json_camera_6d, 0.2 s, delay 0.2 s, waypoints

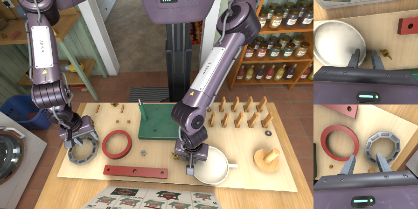R -283 145 704, 11 59 80, -94 33 -12, 55. L 132 217 675, 11 60 79, -96 -15 25, 31. Base. Camera 728, -11 -60 -79
{"right": {"position": [-0.283, 0.145, 0.704], "rotation": [0.337, 0.733, -0.591, -0.935, 0.333, -0.119], "gripper": 0.055}, "left": {"position": [0.132, 0.217, 0.675], "rotation": [-0.267, 0.783, -0.562, -0.958, -0.149, 0.246], "gripper": 0.031}, "base": [0.000, 0.000, 0.000]}

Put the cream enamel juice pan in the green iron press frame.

{"right": {"position": [-0.343, 0.194, 0.747], "rotation": [-0.048, 0.799, -0.599, -0.993, 0.028, 0.116], "gripper": 0.055}, "left": {"position": [0.131, 0.217, 0.675], "rotation": [-0.257, 0.786, -0.562, -0.961, -0.144, 0.236], "gripper": 0.030}, "base": [0.000, 0.000, 0.000]}
